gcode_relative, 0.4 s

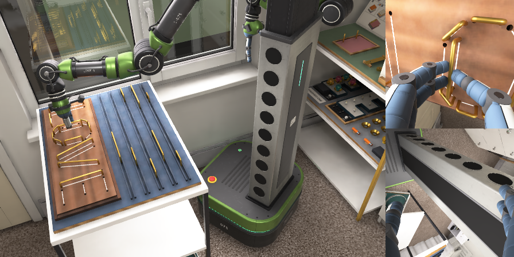R 66 -145 910, -65 27 -71, -76 -20 62, 126, tips 0 -75 146, 12 74 147, -12 74 147. L 468 626 850, 26 -16 -95, -82 48 -31, 1, tips 0 10 145, 12 -8 146, -12 -8 146. Base. Camera -614 1145 1754, 49 -56 -67, -78 -62 -5

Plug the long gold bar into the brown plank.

T2 G91 G1 X-0.4 Y-0.1 Z1.4 A0.0 B0.0 C0.0 S4.3
T2 M100 (thumb) 0.0 12.1 3.9
T2 M100 (index) 0.0 -9.6 3.1
T2 M100 (middle) 0.0 -9.3 3.1
